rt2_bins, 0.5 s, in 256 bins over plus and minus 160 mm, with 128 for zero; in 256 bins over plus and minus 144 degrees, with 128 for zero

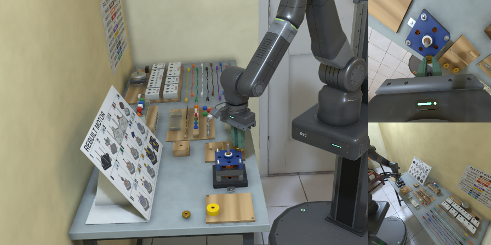R 464 -134 109, 0 0 -100, -6 -100 0, 12. Base. Camera 1356 616 826, -59 -66 -47, -71 70 -9

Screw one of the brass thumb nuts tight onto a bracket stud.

0 129 129 123 128 128 127 226 128 128 128
